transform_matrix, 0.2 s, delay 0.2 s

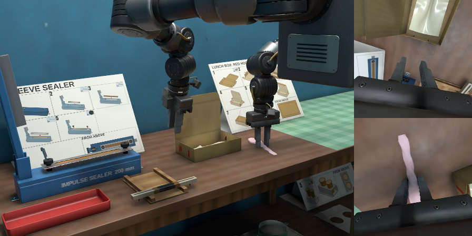R 464 -178 14, 0 -1 -100, 32 95 0, 23. L 570 133 122, 24 -3 -97, -97 11 -24, 32. Base. Camera -427 885 498, 76 -59 -27, -62 -79 -4
right matrix: -0.946 0.325 0.004 0.464 0.325 0.946 -0.006 -0.178 -0.006 -0.004 -1.000 0.014; gripper: 0.023
left matrix: -0.110 -0.966 0.235 0.570 -0.994 0.107 -0.026 0.133 0.000 -0.237 -0.972 0.122; gripper: 0.032
base: 0.000 0.000 0.000

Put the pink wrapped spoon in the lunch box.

right matrix: -0.941 0.338 0.004 0.464 0.337 0.941 -0.006 -0.176 -0.006 -0.004 -1.000 0.058; gripper: 0.000
